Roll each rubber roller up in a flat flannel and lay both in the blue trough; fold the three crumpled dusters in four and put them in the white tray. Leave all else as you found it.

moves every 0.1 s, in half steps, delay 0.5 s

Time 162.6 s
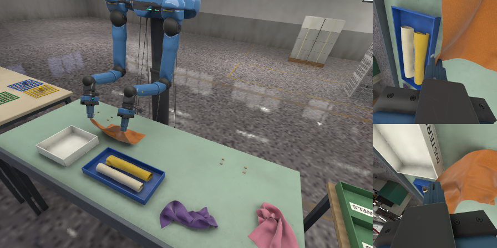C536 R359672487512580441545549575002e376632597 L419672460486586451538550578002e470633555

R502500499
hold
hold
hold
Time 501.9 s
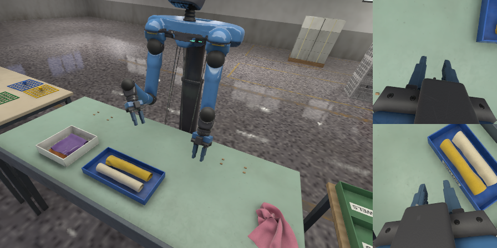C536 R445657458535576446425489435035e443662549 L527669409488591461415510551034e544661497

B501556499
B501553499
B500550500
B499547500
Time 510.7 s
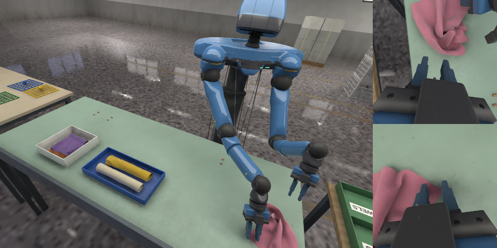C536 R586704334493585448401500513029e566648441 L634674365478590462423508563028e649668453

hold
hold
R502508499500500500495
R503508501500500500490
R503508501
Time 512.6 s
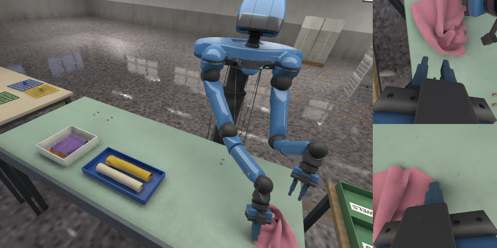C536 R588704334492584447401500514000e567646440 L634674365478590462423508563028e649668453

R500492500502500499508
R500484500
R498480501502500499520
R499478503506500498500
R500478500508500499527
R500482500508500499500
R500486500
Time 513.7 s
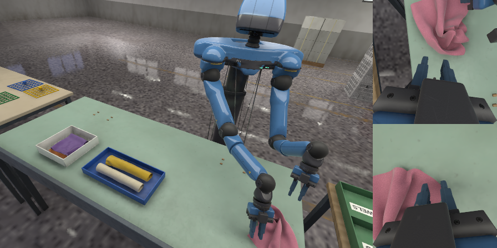C536 R588699334493587451401500513031e567643438 L634674365478590462423508563028e649668453

R501508504500500500497
R502518506500498500500
R499522504
R499522503500498500500
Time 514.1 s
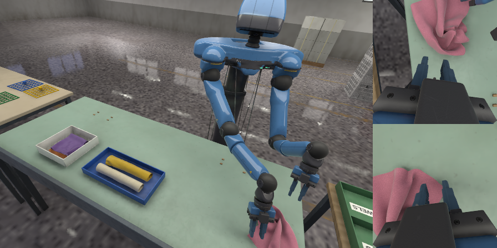C536 R588698334494588453401500514030e567641437 L634674365478590462423508563028e649668453

R499518503
R501512502
R500510500
R500508500
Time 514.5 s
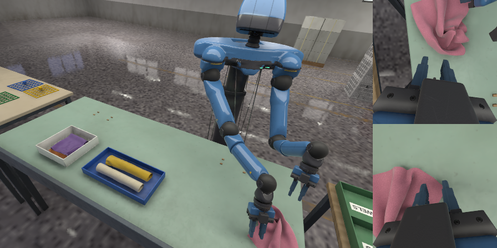C536 R588700334494588454401500513030e567642437 L634674365478590462423508563028e649668453

R500506500
R501506502
hold
hold
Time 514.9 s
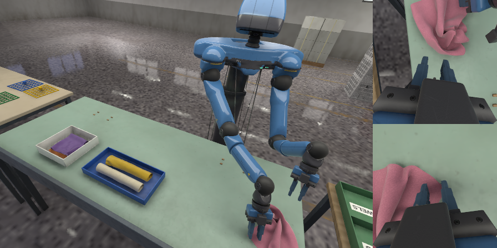C536 R588704335494588454401500512027e567642437 L634674365478590462423508563028e649668453

R501506502500500500494
R503506501500500500490
R504506501
R504506501502500499490
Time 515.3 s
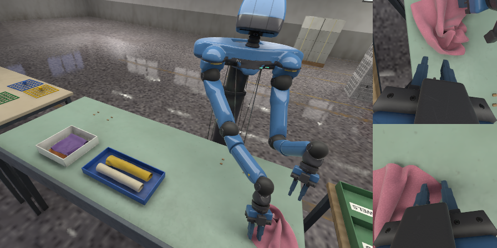C536 R588705334494588453401500512028e567641437 L634674365478590462423508563028e649668453

R504506501
R504506501500500500495
R504506501
R503506501502500499495
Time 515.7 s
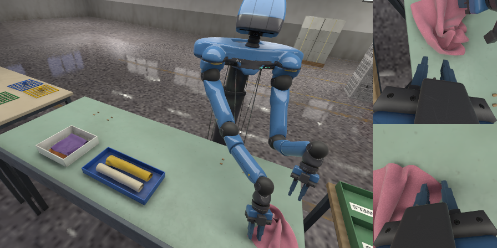C536 R588705334494588453401500512022e567642437 L634674365478590462423508563028e649668453

R504506501
R503506501
R503506501500500500500
R501506502
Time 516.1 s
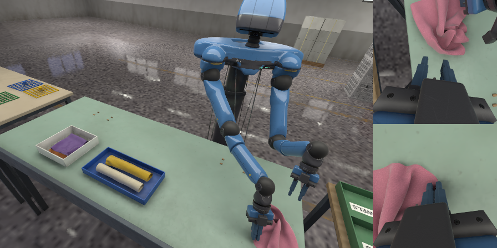C536 R589705334494588453401500512005e568640437 L634674365478590462423508563028e649668453

hold
hold
R494506508
R488506516502502499500
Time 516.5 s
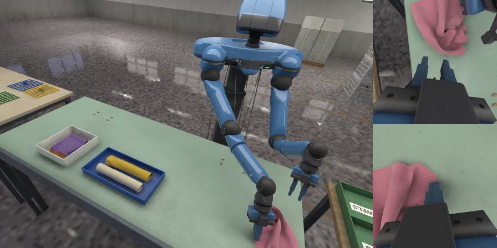C536 R590705334494588453401500512000e568639436 L634674365478590462423508563028e649668453

R482506523
R481506525503502501500
R480506528503502501500
R478506528502502499500
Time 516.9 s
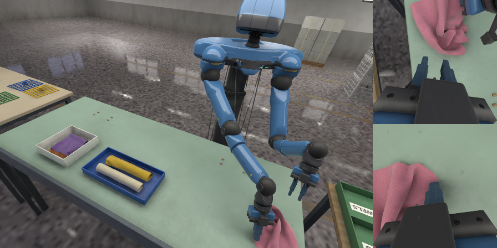C536 R590705334494588453401500512000e568639436 L634674365478590462423508563028e649668453

R478506530502504499500
R478506530504504501500
R477506533504504501500
R476506535504504501500
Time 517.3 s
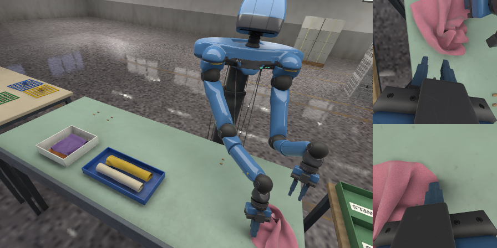C536 R587705338494588454401500513000e566648441 L634674365478590462423508563028e649668453

R475506540504506499500
R474506542506508498500
R472506545506510500500
R472506545506510500500
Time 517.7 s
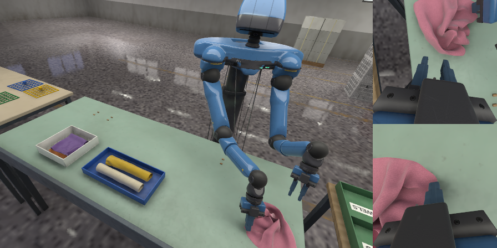C536 R583705344493589455401500515000e563656447 L634674365478590462423508563028e649668453

R471506547508510499500
R471506547508510498500
R472506545506510498500
R474506544506510500500
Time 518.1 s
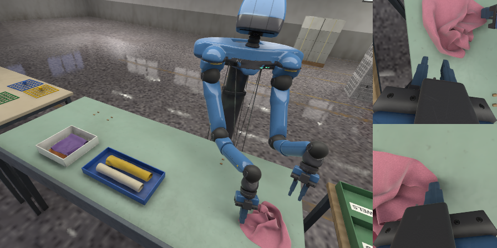C536 R578705352492590457402501520000e560663453 L634674365478590462423508563028e649668453

R478506541508510499500
R478506537506508500500
R480506530506506500500
R485506524504506501500
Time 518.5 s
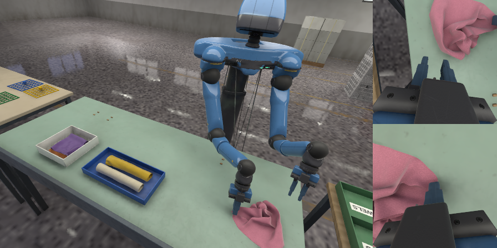C536 R572705362490592462404501527000e557669460 L634674365478590462423508563028e649668453

R492506515
R496506508
hold
hold
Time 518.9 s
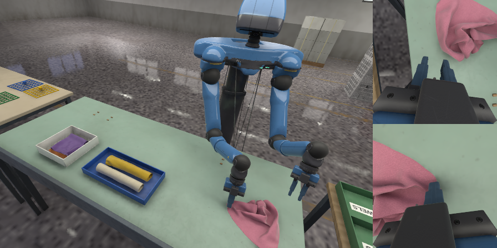C536 R567705370489593466406501533000e555673465 L634674365478590462423508563028e649668453

R499506503502500499500
hold
R499504503
R499500503506502498500
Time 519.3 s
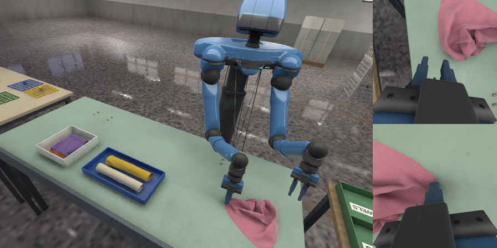C536 R565705373488594467406500535000e554674467 L634674365478590462423508563028e649668453

R501494502510502497500
R503488501511502496500
R503482503511502494500
R504476505513504494500
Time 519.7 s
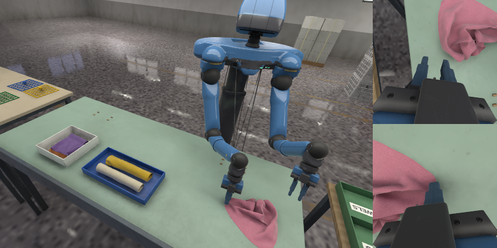C536 R565705373488594467406500535000e554674467 L634674365478590462423508563028e649668453

R506472506515506495500
R506474506515508495500
R506476506513506494500
R504484505508504498500
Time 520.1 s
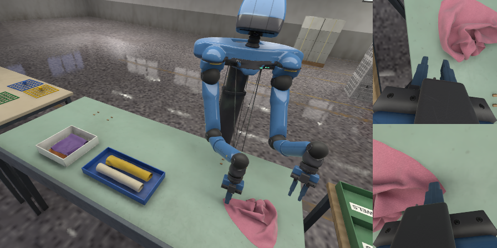C536 R566703374490596474407500537000e554672464 L634674365478590462423508563028e649668453

R501494502504502499500
hold
R500500500
R501502502500500500512
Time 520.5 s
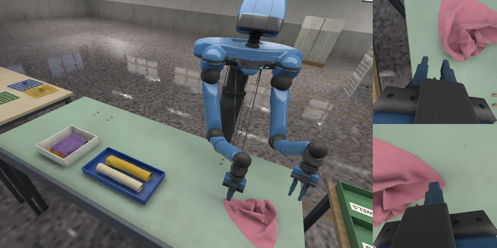C536 R567698375493599485409500541000e555668458 L634674365478590462423508563028e649668453

R501506502504498499500
R500510500506498498527
R499512498507498496500
R500514500509498495535
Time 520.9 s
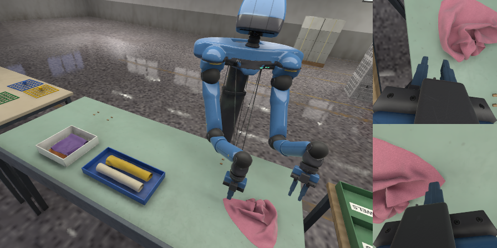C536 R567696375494599488409500542000e555667456 L634674365478590462423508563028e649668453

R500516500510498497500
R500516500508500498500
R500516500505500496500
R500516500503500497500
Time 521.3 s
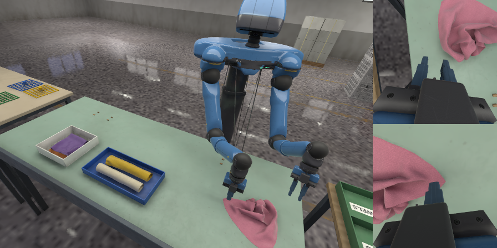C536 R567698376496599491409500541003e555666455 L634674365478590462423508563028e649668453

R500516500504500499500
R500516500
R500514500502500499500
R500512500
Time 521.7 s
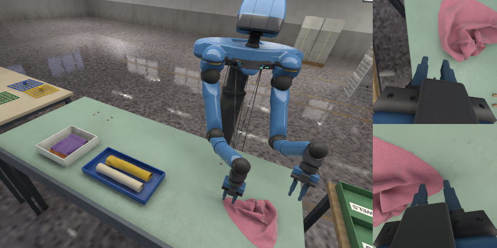C536 R567702375498600497409500541035e554664453 L634674365478590462423508563028e649668453

R500506500
hold
hold
R498504501500500500494
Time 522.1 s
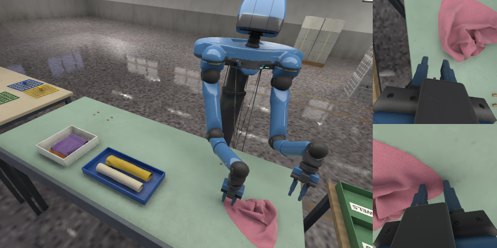C536 R567706375499600500409500541035e554664452 L634674365478590462423508563028e649668453

R497504503500500500490
R495504504500500500490
R495504504500500500490
R495504504
R494504502502500499490
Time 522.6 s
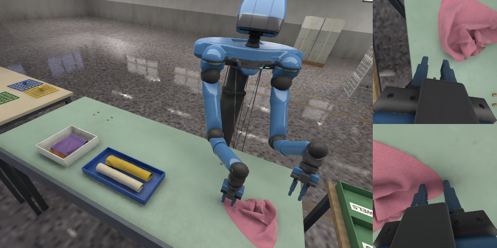C536 R567706375500600500409500541035e554664452 L634674365478590462423508563028e649668453

R494504502502500499490
R497504503500500500492
R495504504
R495506504
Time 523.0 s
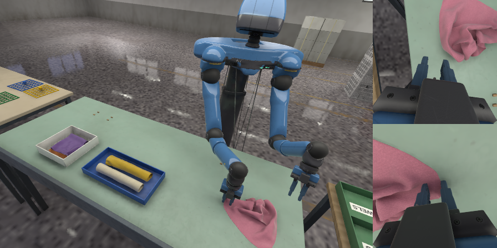C536 R567706376500600499409500541025e553664453 L634674365478590462423508563028e649668453

R495506504
R495506504
hold
hold
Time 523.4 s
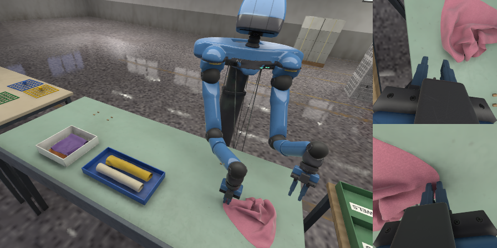C536 R566706376501600499409501540009e553665453 L634674365478590462423508563028e649668453

hold
R496504501
R496502501
R498500501
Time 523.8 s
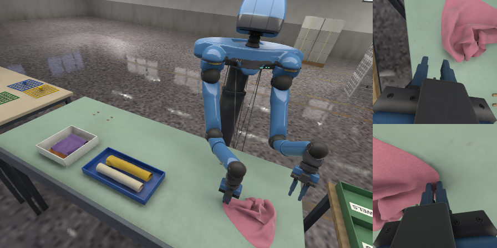C536 R565706376501600499409501540009e552665453 L634674365478590462423508563028e649668453

R499498503501500502500
R499490503497498503500
R497484503491498505500
R495478504484496507495
R493472504480494511500
R491468505478492511500
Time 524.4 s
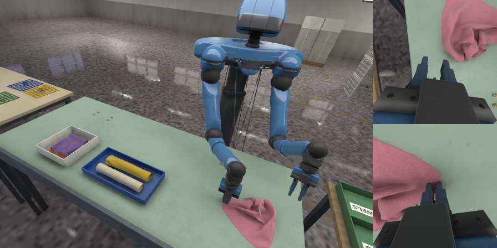C536 R565706376501600500409501541009e552665453 L634674365478590462423508563028e649668453

R492466507476488510500
R490468509475486508500
R490468509473484509500
R492470509476486510500
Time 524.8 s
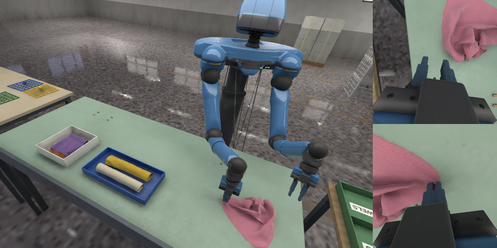C536 R564703377497600493408500539005e553668456 L634674365478590462423508563028e649668453

R494476508482490508500
R495486504490494503500
R498496501
hold
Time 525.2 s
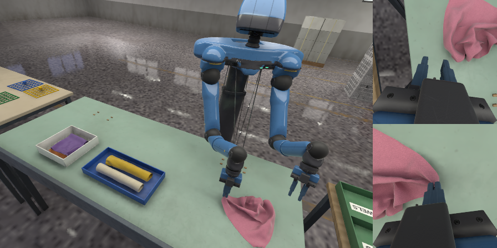C536 R562695378491596474405500531002e553673464 L634674365478590462423508563028e649668453

hold
hold
hold
R500494500 L500494500
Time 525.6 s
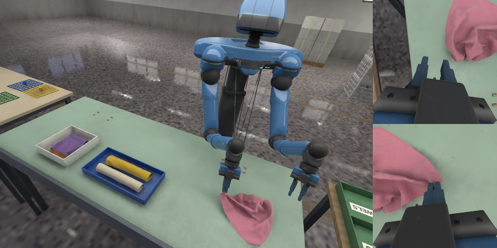C536 R561690380489591460403498523002e552677471 L634674365478590462423508563028e649668453

R500484500e500486500 L500484500e500484500
R500474500e501472502 L500472500e501472502
R501466502e499464503 L501464502e501464502
R499458503e500460500 L501458502e500460500
R501448502e501456496 L501450502e499456496
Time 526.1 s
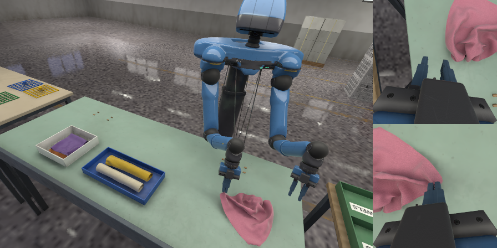C536 R561690380489591460403498523002e552677470 L634674365478590462423508563028e649668453

R500450500e501458496 L500450500e499456496
R500458500e500460500 L500458500e499460498
R500460500e500460500 L500460500e500460500
R500460500e500460500 L498460501e500460500
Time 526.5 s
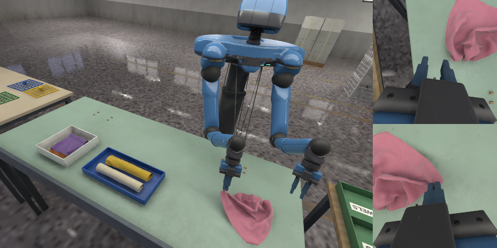C536 R561685380489591460403498523002e552671470 L634669365478590462423508563028e649663452

R501460502e501460502 L498460501e500460500
R499460503e501460502 L500460500e500460500
R500458500e500460500 L500458500e500460500
R500460500e500460500 L500460500e500460500
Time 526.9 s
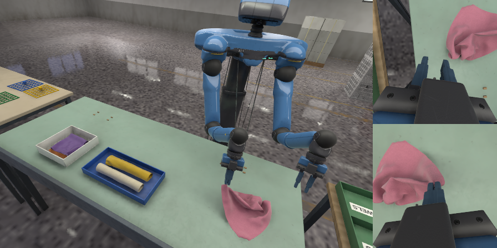C536 R561674380489591460403498523002e552662470 L634658365478590462423508563028e649653452

R500460500e500460500 L500460500e500460500
R500460500e500460500 L501460502e500460500
R500458500e500460500 L501458502e500460500
R501458502e500460500 L500460500e500460500
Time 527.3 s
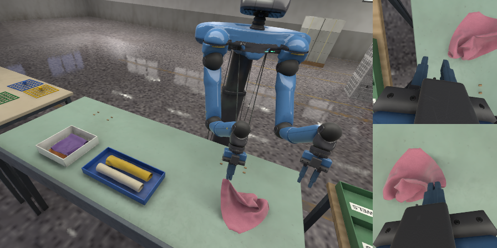C536 R561665380489591460403498523002e552653470 L634649365478590462423508563028e649644452

R501460502e501460502 L500460500e500460500
R500462500e501460502 L500460500e500460500
R500460500e500460500 L500460500e500460500
R498460501e500460500 L500460500e500460500
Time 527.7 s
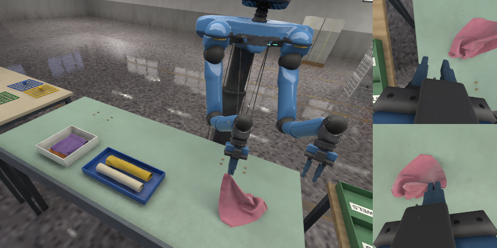C536 R561657380489591460403498523002e552644470 L634641365478590462423508563028e649635452

R500460500e501460502 L501460502e500460500
R500466500e499462504 L501464502e499462504
R501474502e500466506 L500474500e500466506
R501484502e499478504 L500486500e499480504
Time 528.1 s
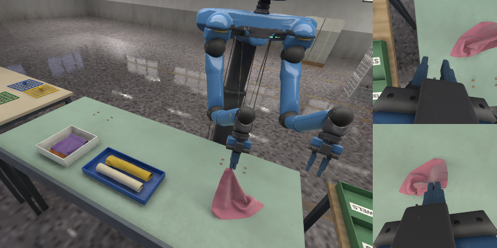C536 R561647380489591460403498523002e552635470 L634631365478590462423508563028e649626452

R500492500 L499494503
hold
hold
hold
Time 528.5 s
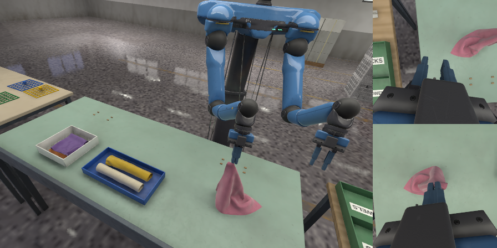C536 R561640379489591460403498523002e552626470 L634624365478590462423508563028e649617452

L500498500
hold
hold
hold
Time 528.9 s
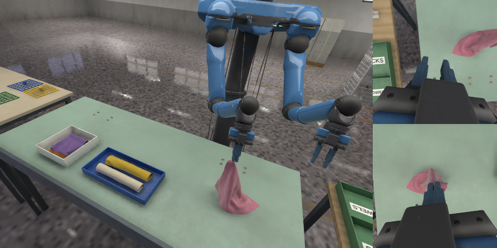C536 R561637380489591461403498523002e552623471 L634621366478590462423508563028e649615453

hold
hold
hold
hold
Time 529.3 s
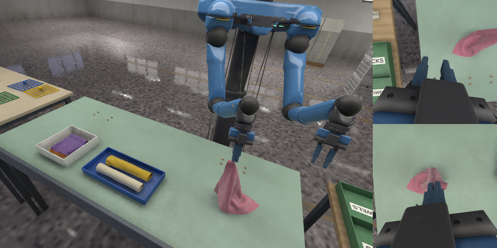C536 R561637380489591460403498523002e552623470 L634621365478590462423508563028e649615453

hold
hold
hold
hold
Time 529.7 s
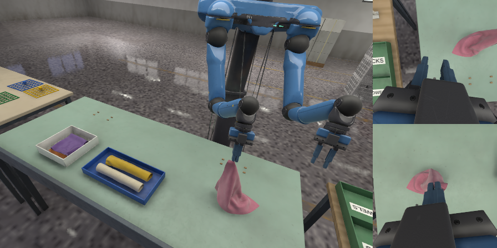C536 R561637380489591460403498523002e552623470 L634621365478590462423508563028e649615453

hold
R505490503497490503500 L511506513497504503500
R512482505496482506500 L523514524492508507500
R515478508494480508500 L533518531488508508500
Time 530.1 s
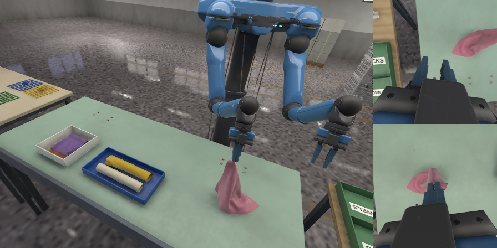C536 R561637380489591460403498523002e552623470 L634621365478590462423508563028e649615453

R517474507492478509500 L537520536486508509500
R517472507492474509500 L541522541484510509500
R517472507493472511500 L541522543484512509503
R519472506491472511500 L541524543483512512500
